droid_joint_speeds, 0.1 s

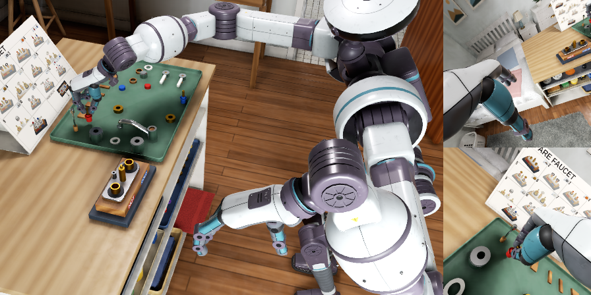R joints 116 24 -82 75 52 -67 54, 975 -39 916, 5 0 -100, 100 2 5, 0, tips 21 45 153, 25 69 155, 9 55 80. L joints 15 78 72 104 87 -108 3, 451 679 1228, 1 0 -100, -100 0 -1, 119, tips 21 14 152, 30 -130 154, 6 -130 154. Torso joints 353. Camera 505 1171 1927, 0 -73 -68, -100 -6 6

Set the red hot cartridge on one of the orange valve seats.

[0.26, -0.13, -0.09, 0.10, 0.14, -0.20, 0.18, 1.00, 0.000, 0.000, 0.000, 0.000, 0.000, 0.000, 0.000, 0.000, 0.000, 0.01, 0.02, 0.01, -0.02, 0.01, 0.00, 0.00, 0.00, 0.000, 0.000, 0.000, 0.000, 0.000, 0.000, 0.000, 0.000, 0.000, -0.011]
